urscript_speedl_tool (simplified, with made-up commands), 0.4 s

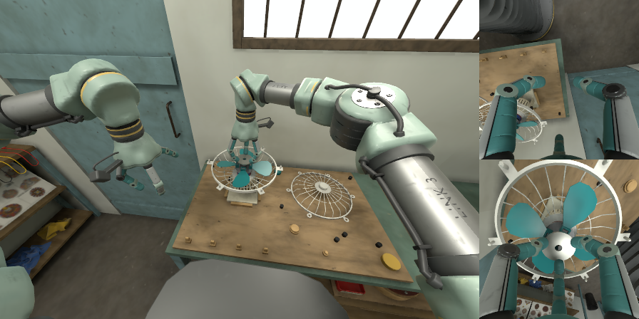R 19 369 457, 0 100 0, -16 0 -99, 42, tips 0 -28 146, 26 15 147, -25 14 147. L -228 324 286, 0 100 0, -97 0 -26, 102, tips 0 34 146, 29 -17 146, -95 -55 130. Base. Camera 593, 0 64 77, 100 0 0

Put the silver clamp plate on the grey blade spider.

right: speedl(in_tool([-0.003, 0.000, 0.013, 0.00, 0.00, 0.00]), a=5)
right: rq_move(207)
right: set_thumb([0.000, 0.000, 0.000])
right: set_index([0.000, 0.000, 0.000])
right: set_middle([0.000, 0.000, 0.000])
left: speedl(in_tool([0.000, 0.000, 0.000, 0.00, 0.00, 0.00]), a=5)
left: rq_move(72)
left: set_thumb([0.000, 0.000, 0.000])
left: set_index([0.000, 0.000, 0.000])
left: set_middle([0.000, 0.000, 0.000])
set_base([0.000, 0.000, 0.000])
